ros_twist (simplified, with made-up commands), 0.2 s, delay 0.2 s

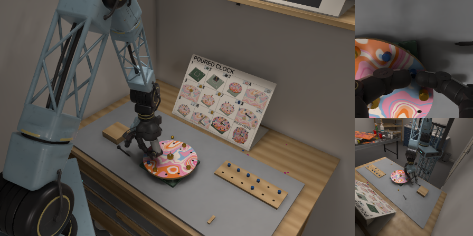R 436 376 918, 0 0 -100, -31 95 0, 4, tips 0 -16 157, 30 99 175, 0 12 159, -30 98 176. Camera 164 -516 1778, 32 74 -59, 92 -39 2

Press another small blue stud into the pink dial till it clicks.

twist: {linear: {x: 0.000, y: 0.000, z: 0.000}, angular: {x: 0.00, y: 0.00, z: 0.00}}
gripper: {position: 0.000}
thumb: {thumb_x: 0.000, thumb_y: -0.024, thumb_z: 0.021}
index: {index_x: 0.000, index_y: 0.000, index_z: 0.000}
middle: {middle_x: 0.000, middle_y: 0.040, middle_z: 0.033}
ring: {ring_x: 0.000, ring_y: 0.000, ring_z: 0.000}
